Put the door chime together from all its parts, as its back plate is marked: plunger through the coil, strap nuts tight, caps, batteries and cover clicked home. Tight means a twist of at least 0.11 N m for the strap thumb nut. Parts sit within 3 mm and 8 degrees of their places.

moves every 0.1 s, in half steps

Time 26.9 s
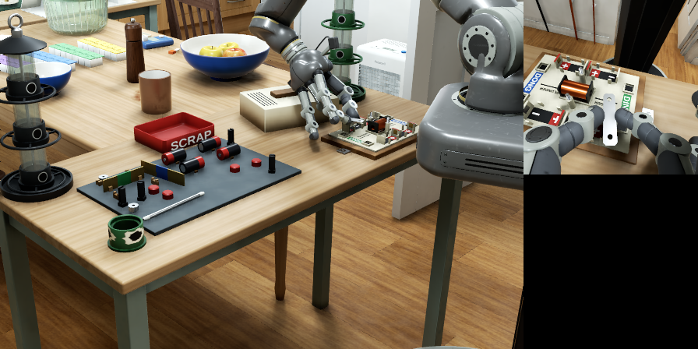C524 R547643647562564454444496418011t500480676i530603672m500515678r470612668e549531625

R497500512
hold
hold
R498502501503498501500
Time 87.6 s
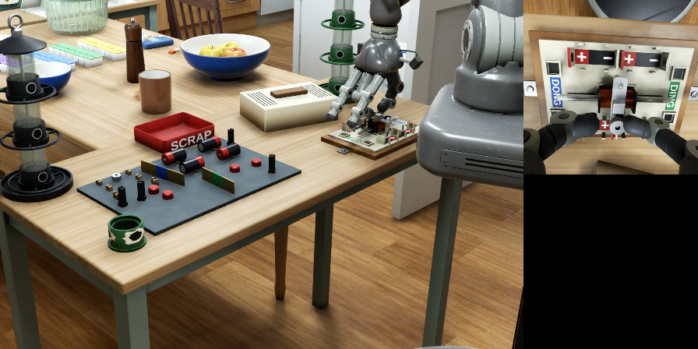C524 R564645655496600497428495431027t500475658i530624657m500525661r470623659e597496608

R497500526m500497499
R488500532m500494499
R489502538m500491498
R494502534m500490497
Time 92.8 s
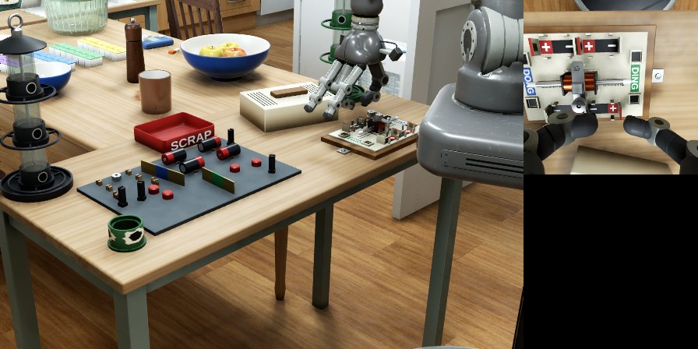C524 R549638648497600497422496438027t500474658i530625657m500524660r470623658e590492601

R389500446500532500500
R388500444500534500500
R389500446501536502500
R389500446499540503500
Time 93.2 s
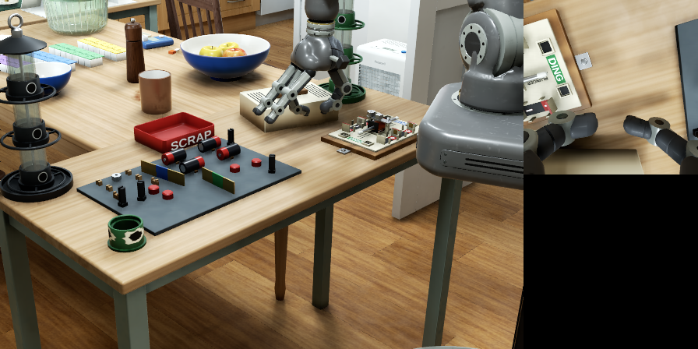C524 R524639636497600499408496461027t500474658i530625657m500524660r470623658e575493598

R389498446499542503500
R389500446500542500500
R389500446500542500500
R389500446501542502500
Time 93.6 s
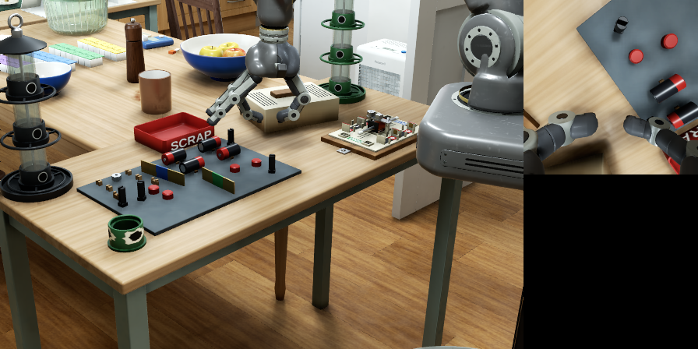C524 R499638624497600500400496493027t500474658i530625657m500524660r470623658e560496593

R391500445501544502500
R391500445501544502500
R389500446501542502500e437530474
R390500448501542502500
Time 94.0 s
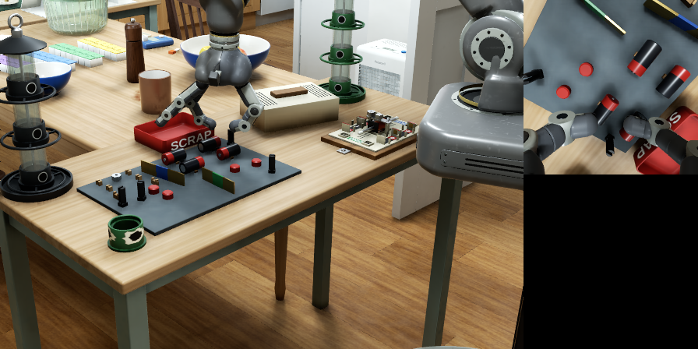C524 R474639612497600501404496527027t500474658i530625657m500524660r470623658e545502586

R390500448501542502500
R389500446501540502500
R389500446499536503500
R390504448499534503500
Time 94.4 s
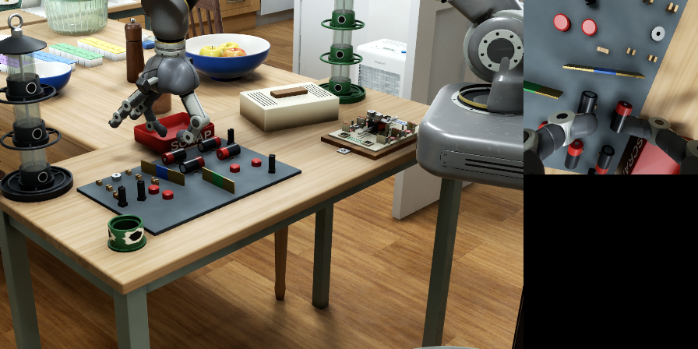C524 R449639600497600502417496555027t500474658i530625657m500524660r470623658e530512578

R392512449501532502500
R405530452501528502500
R423544463501522502500
R452546478501514502500
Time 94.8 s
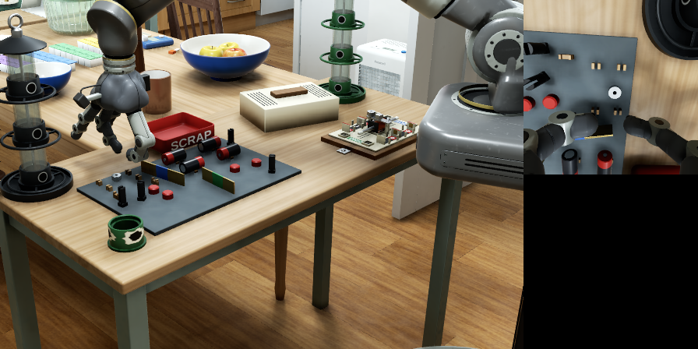C524 R428645589498600503431497572027t500474658i530625657m500524660r470623658e515528571

R481540491501508502500
R496522500
hold
R501500502
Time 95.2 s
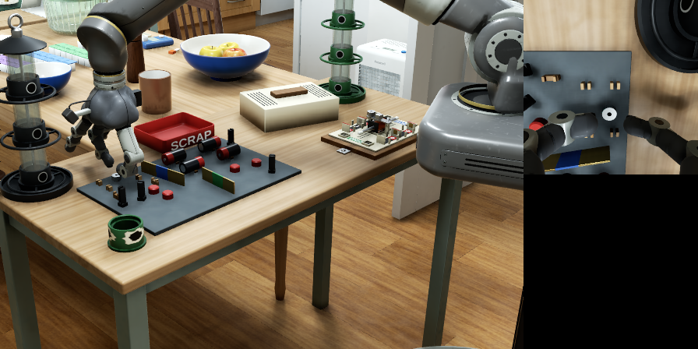C524 R425650588498600504434496575027t500474658i530625657m500524660r470623658e512533570

hold
R500502500
R500510500
R500522500
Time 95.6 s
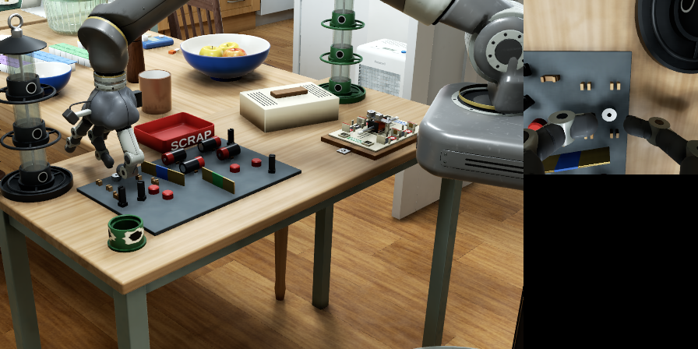C524 R425651588497600503434496575027t500474658i530625657m500524660r470623658e512534570

R500526500
R500522500
R500510500499500503500
R500502500
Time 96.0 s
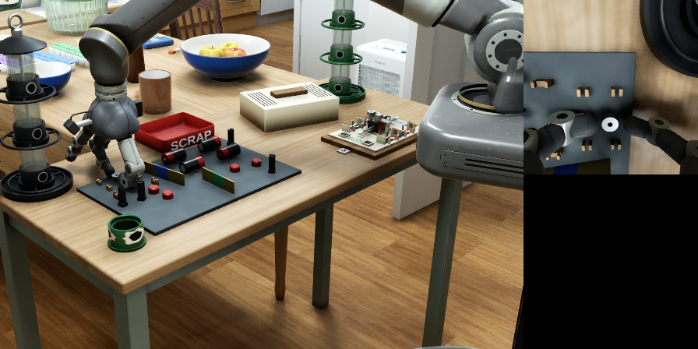C524 R425655588497600503434496575027t500474658i530625657m500524660r470623658e511536571

R500502500500500500500
hold
hold
Rt500505500m500496500r500502498
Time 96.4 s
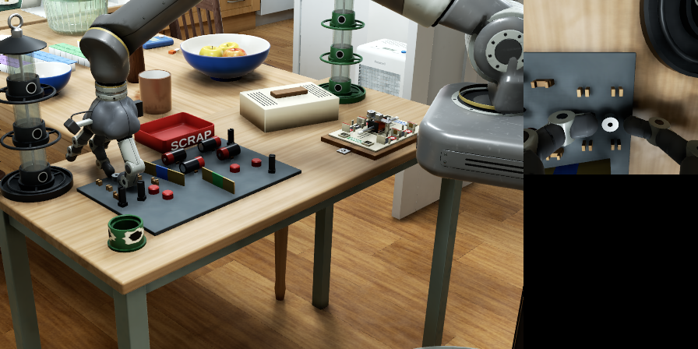C524 R425656588497600503434496575027t500474658i530625657m500524660r470623658e511536571

Rm500495500
Rt500505500m500495500
R501500502t500504500m500495500r500502498
Rm500495500
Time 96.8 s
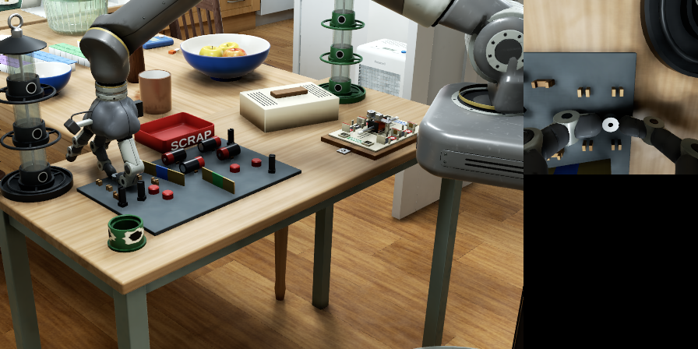C524 R426656588497600503434496575016t500479658i530625657m500518660r470622659e511536571

Rt500503500m500495500
Rt500499500m500498499
Rt500502498i500495504m500494496r500499500
Rt500505497i500493506m500490494r500496503
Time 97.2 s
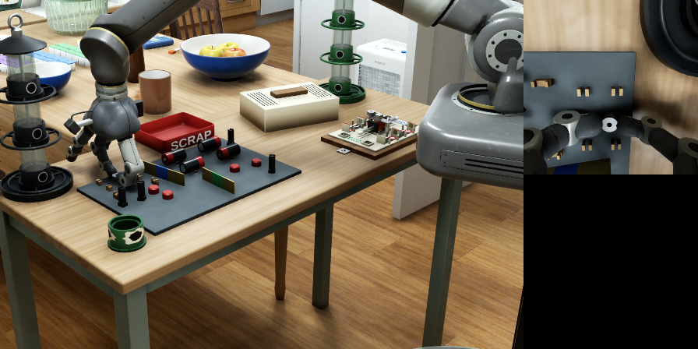C524 R426656588497600503434496575013t500479657i530622659m500516659r470619662e511536571

Rt500506496i500492506m500490494r500493506
R500496500t500508497i500492506m500489496r500494504
R503476501500502500500i500492506m500490496r500495503
R511452504500506500500i500492505r500496503
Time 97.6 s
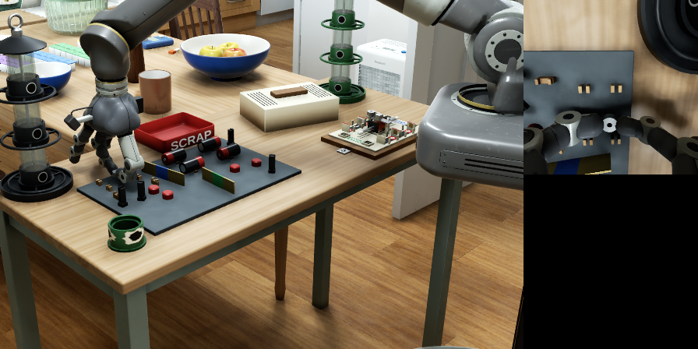C524 R426654588497600503434496575012t500480657i530614665m500515659r470611668e512534571

R537434514500512500500i500492505m500489495r500492505
R565428527500520500500i500492505r500493504
R588440537500526500500i500492505r500497502
R601460541499528498500i500492505r500497502
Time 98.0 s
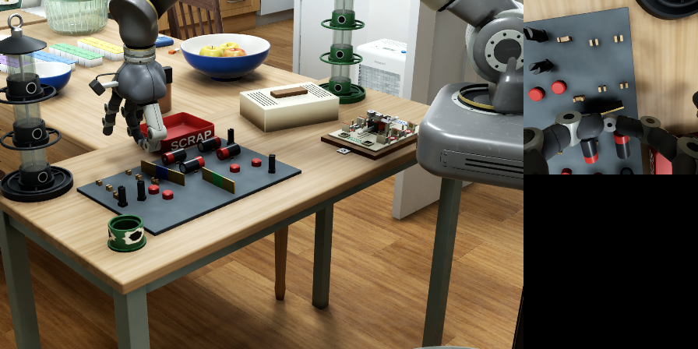C524 R442638594497600504448495585011t500480657i530603672m500515660r470605672e522518571

R608478542499530498500i500491504
R611486545499532498500r500499500
R613492544499532498500
R611498545499534498500i500499501r500500499
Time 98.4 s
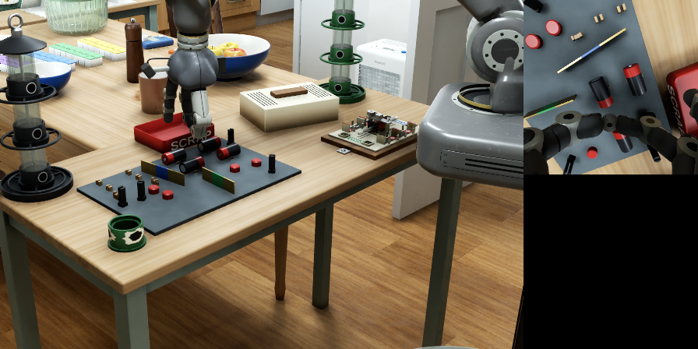C524 R467636604497600504470495595011t500480657i530595676m500515660r470603673e536504572

R611500545501536497500r500497502
R611500545501538497500r500495503
R611500543499538498500
R609500544499538498500r500499500
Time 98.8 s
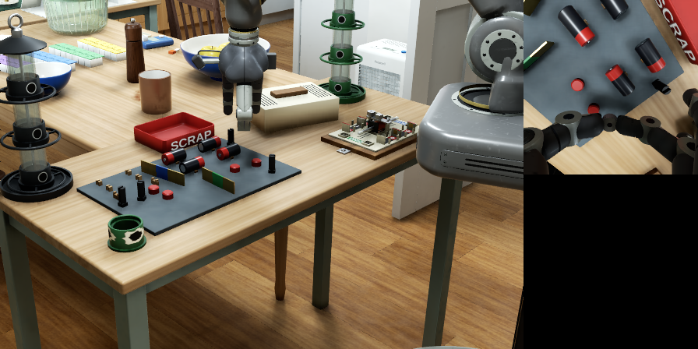C524 R492636614499600504500496600011t500480657i530595676m500515660r470598675e547496573

R610500546499538498500
R611500545499538498500r500499500
R611500545501536497500
R611500543501536497500r500497501
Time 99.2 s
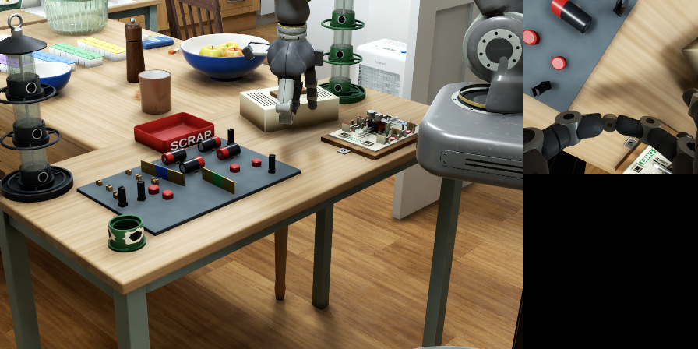C524 R516636624501600504528496596011t500480657i530595676m500515660r470598675e557491575

R609500544500536500500
R609500544500534500500
R611500545501534497500
R611500543501532497500
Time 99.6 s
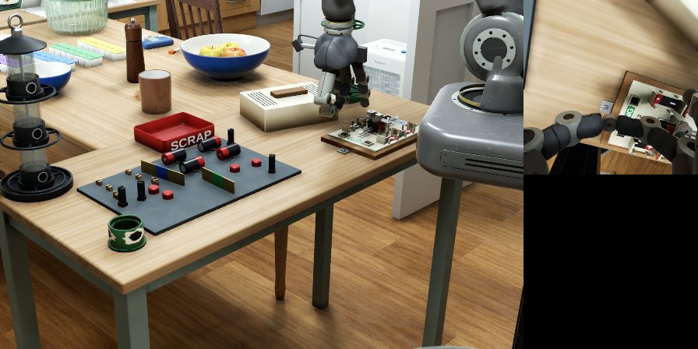C524 R541636634502600504553496585011t500480657i530595676m500515660r470595676e566488578

R610500546499530498500
R610502546499528498500
R598508540501522497500
R583518532502518499500
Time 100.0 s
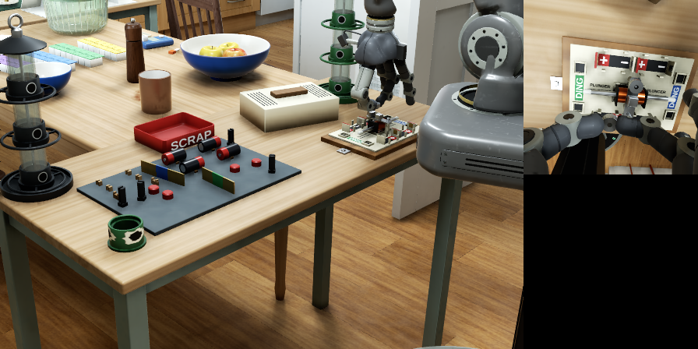C524 R564637644503600503569496573011t500480657i530595676m500515660r470595676e572488583

R554528521500512500500
R527532512499508498500
R509520505
R503506501502500499500
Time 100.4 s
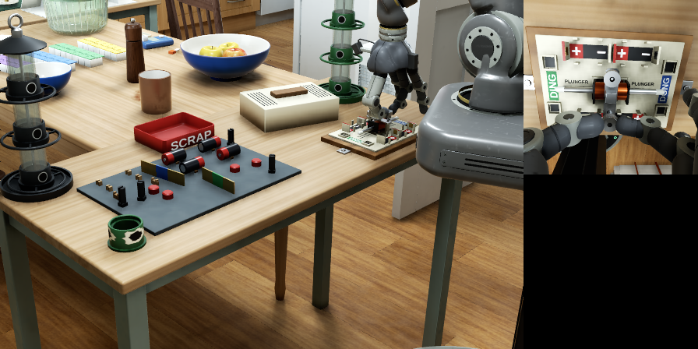C524 R570642646503600502572496569011t500480657i530595676m500515660r470595676e571491590

hold
hold
hold
R500502500
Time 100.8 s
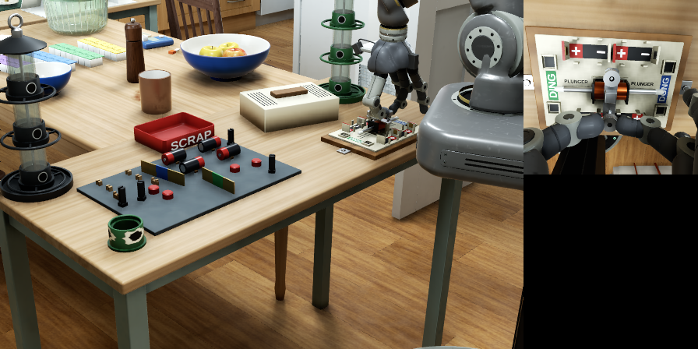C524 R570642646503600503572496569011t500480657i530595676m500515660r470595676e571490590

R501506502
R501508502
R500506500
R500506500
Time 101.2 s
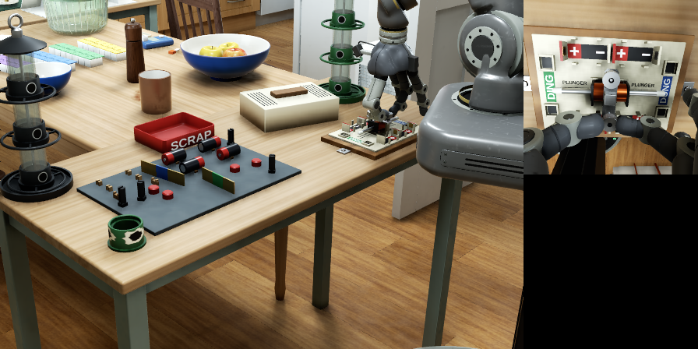C524 R570644646503600503572496569011t500480657i530595676m500515660r470595676e570491591

R500506500
R500506500
hold
hold
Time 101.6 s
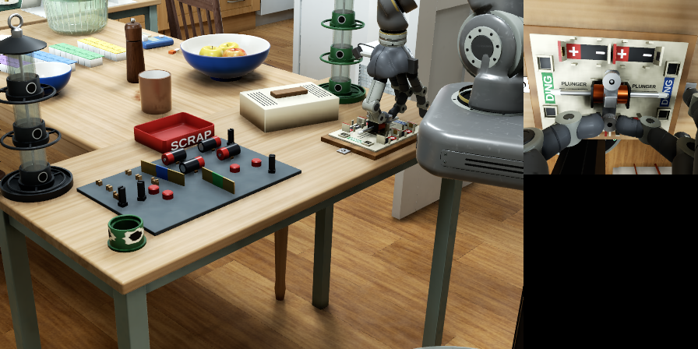C524 R570645646503600503572496569013t500479657i530595676m500516660r470595676e570492592

hold
Rt500504498m500494497
Rt500500499m500499500
Rt500498500m500501500
Rt500497500m500503500
Rt500496500m500504500
Rt500496500i500509496m500506500r500508496
Rt500498500i500517491m500504500r500518490
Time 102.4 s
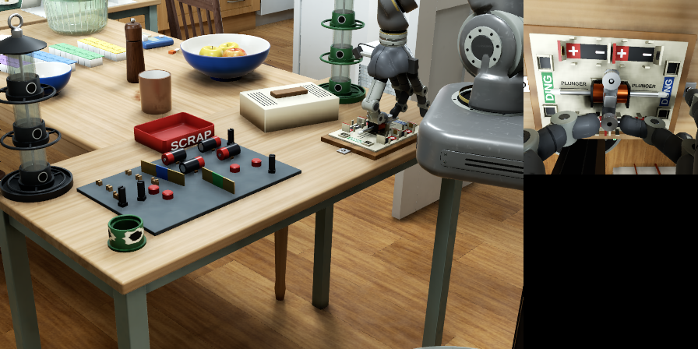C524 R570645646503600503572496569022t500475657i530600674m500521660r470600674e570492592

Ri500521487r500520488
Ri500518487r500518488
Ri500512491r500512491
Ri500508493r500508494
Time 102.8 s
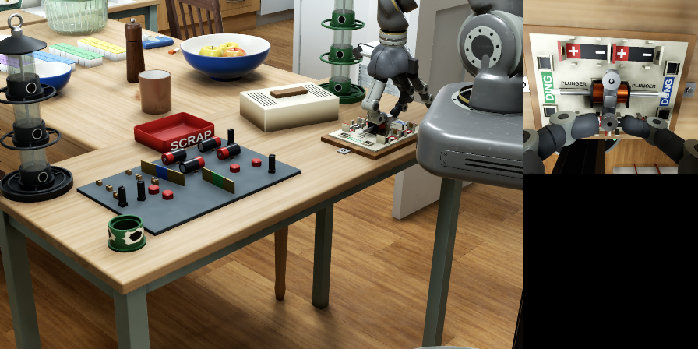C524 R570645646503600503572496569024t500475657i530621660m500522660r470621660e570492592

hold
Ri500502498r500502498
Ri500503497r500502498
Ri500503497
R494498501i500505496
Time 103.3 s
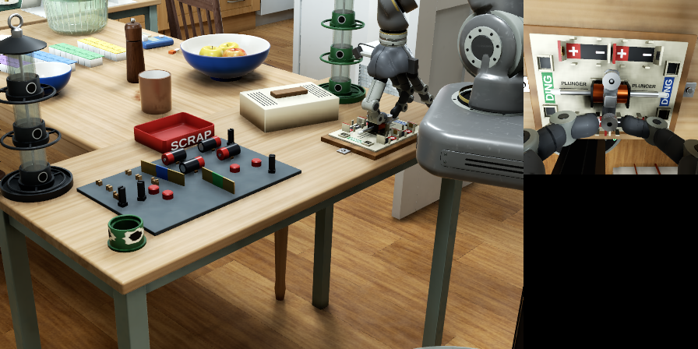C524 R570645646503600503572496569024t500475657i530620661m500522660r470622659e570492592

R482494499i500503497
R480494494
R487498486i500505496
R497500479i500505496
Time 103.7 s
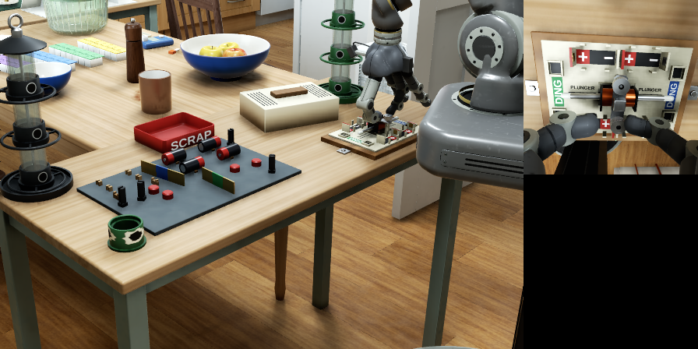C524 R567644645503600503572496569027t500475657i530619662m500525661r470622659e569491590

R507500472m500496498
R512502464i500503497m500493498
R509504458i500502498m500490497r500503497
R514502478m500489497
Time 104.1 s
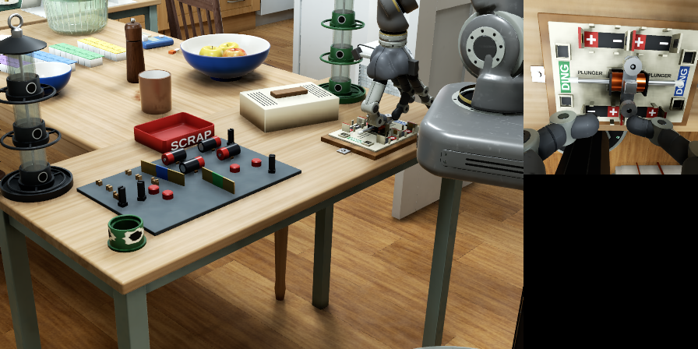C524 R569644639503600503572496569026t500475657i530624658m500525661r470622659e571489587

R533500518m500494498
R545500541m500501500
R543502544r500504496e520508533
R520500533
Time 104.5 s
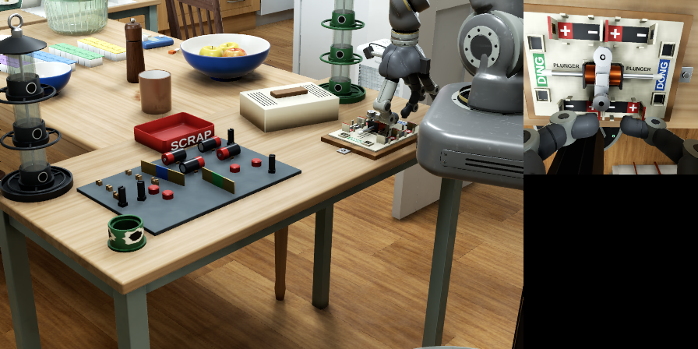C524 R577644645503600503572496569022t500475658i530625657m500521659r470622659e574490592

R486500522
R466500516
R457498522t500499501
R455500521
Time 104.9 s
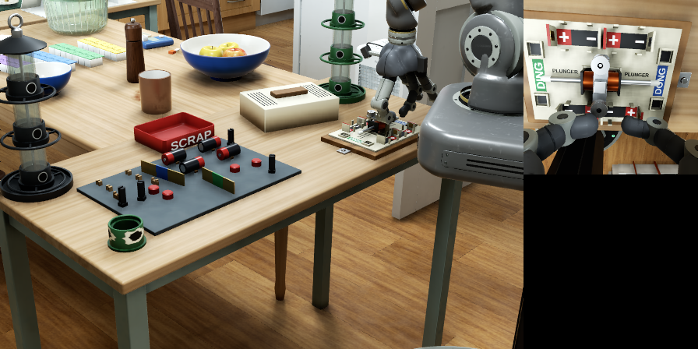C524 R574644646503600502572497570026t500473658i530625657m500522659r470622659e573491593

R456502509t500503501
R473502480
R487498473t500502500
R498500477t500501499
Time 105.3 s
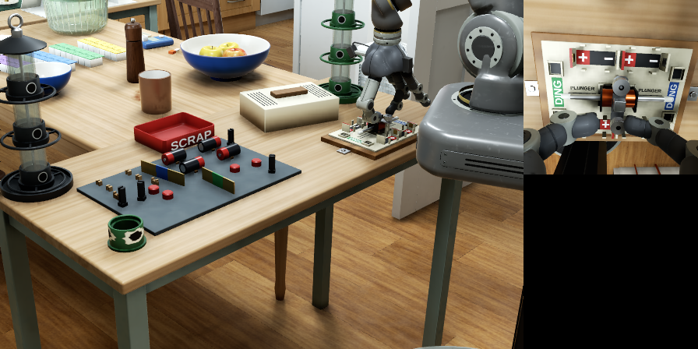C524 R567644645503600503572495569027t500475658i530625657m500526661r470622659e570491591

R509502472
R513502461m500494499
R507502457m500492498
R513502476m500490498
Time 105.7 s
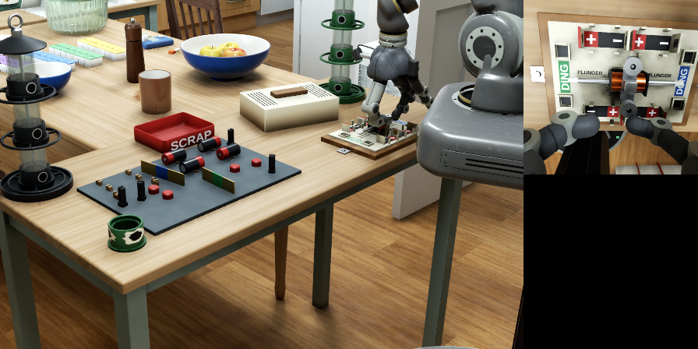C524 R569644639503600503572496569026t500476657i530625657m500525661r470622659e571489588

R534502517m500494499
R545502541m500499500
R540500543m500502500
R518498534
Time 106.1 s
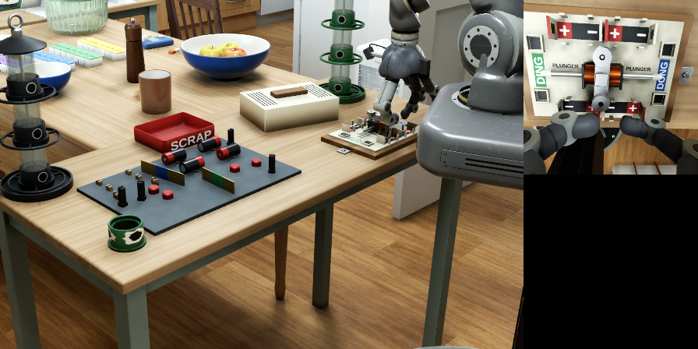C524 R577644645503600503572496569021t500476658i530625657m500521660r470622659e574490592

R486500522
R467502515
R457500522t500499501
R453500522t500498503
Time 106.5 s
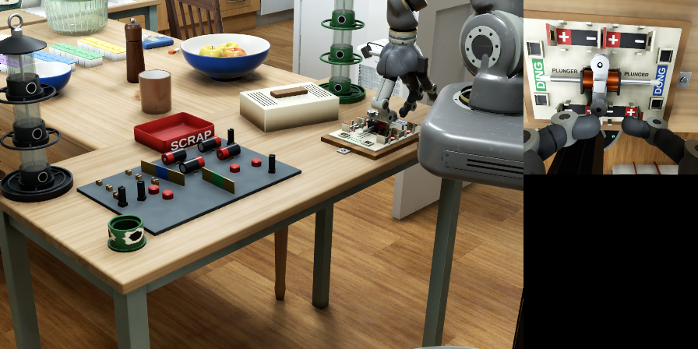C524 R575644646503600502572497569022t500477656i530625657m500522660r470622659e573491593

R449500513t500498503
R466506489
R486500475
R499498474
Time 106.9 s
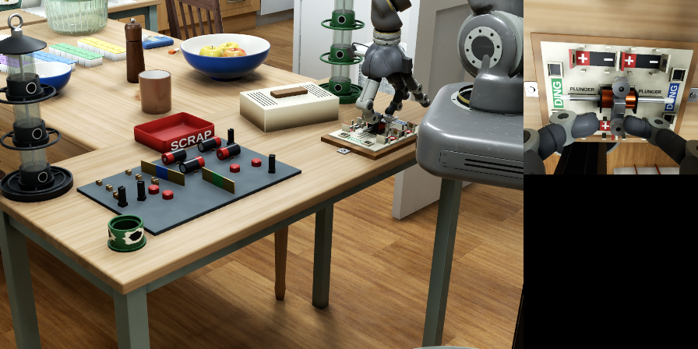C524 R567644645503600503572495569028t500474658i530625657m500525661r470622659e569491591

R508502470t500501499
R512502464m500494499
R508502456m500491498
R513502476m500489497
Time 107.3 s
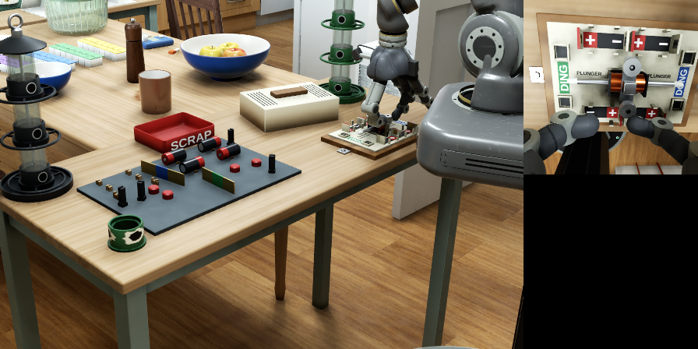C524 R569644639503600503572496569027t500475657i530625657m500525661r470622659e571489588

R534502515
R545500541m500499500
R543500544m500502501
R518500534m500503501
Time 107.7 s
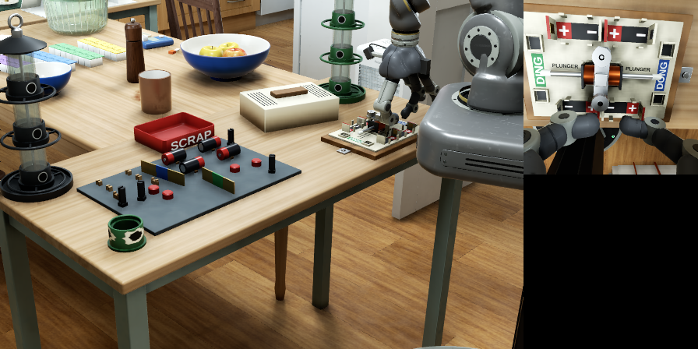C524 R577645645503600503572496569021t500476658i530625657m500520659r470622659e574490592

R486500522
R467500515
R457498522t500499501
R452500520
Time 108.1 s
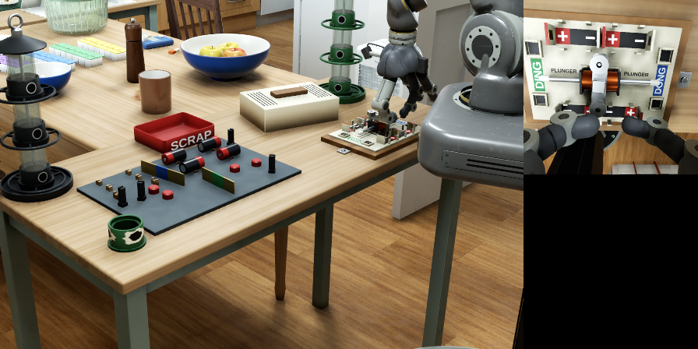C524 R575645645503600501572497570024t500475657i530625657m500522660r470622659e572492593

R449500513t500500501
R470504483t500502500
R487498473
R499498474
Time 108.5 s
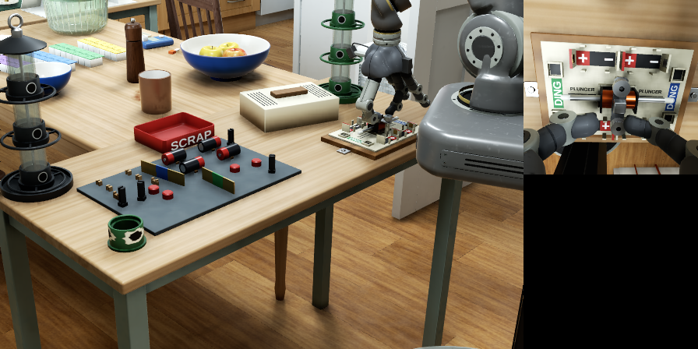C524 R567644645503600503572495569028t500475658i530625657m500526661r470622659e569492591

R509502472m500496499
R512502464m500493498
R508502456m500490498
R514502478m500489497
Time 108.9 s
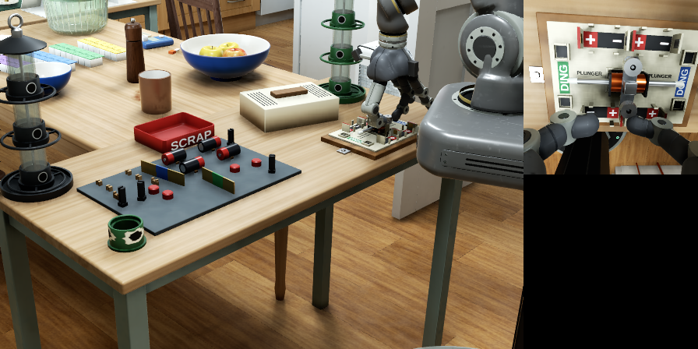C524 R569645639503600503572496569027t500475658i530625657m500525661r470622659e571490588

R532500516
R545500541m500500499
R543500544m500503501
R519500531
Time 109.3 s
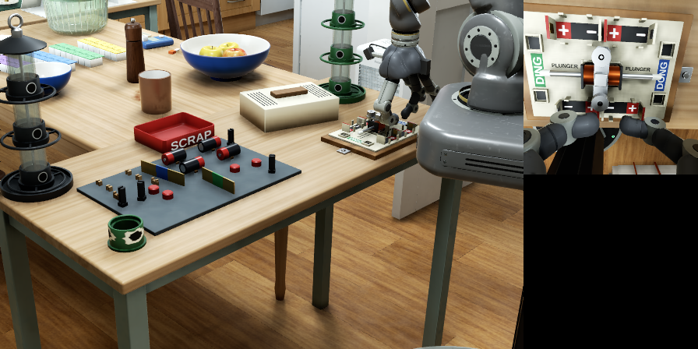C524 R577645645503600503572496569022t500475658i530625657m500521659r470622659e574491592

R485500520
R466500516
R459500521
R455500521
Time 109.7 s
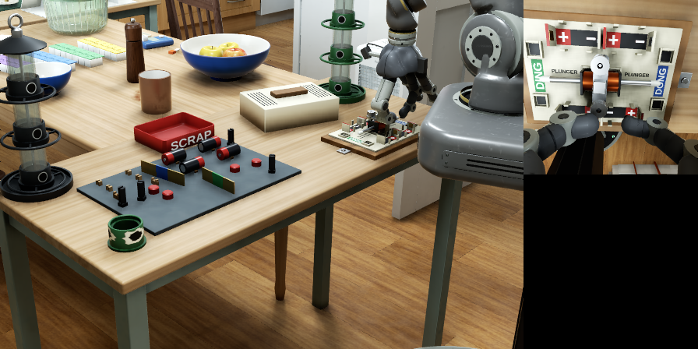C524 R574645646503600502572497570025t500473658i530625657m500522660r470622659e572492593

R454502510
R473504480t500503499
R487498473
R498498477t500501500
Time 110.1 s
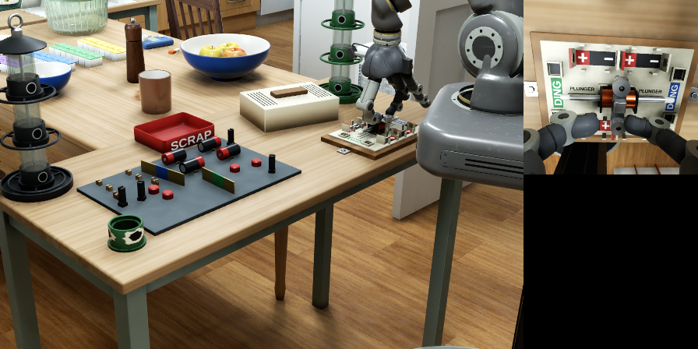C524 R567645645503600503572495569028t500475658i530625657m500526662r470622659e569492591

R509502472m500496498
R513502461m500493497
R508502456m500490497
R514502478m500490497
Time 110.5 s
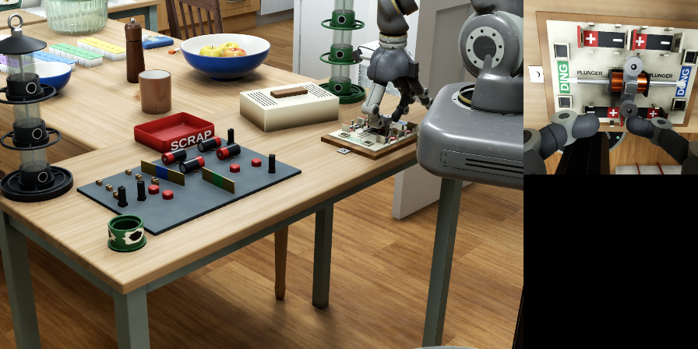C524 R569645638503600503572496569026t500476658i530625657m500525660r470622659e571490588

R533500518
R545500541m500501500
R543500544
R518500534
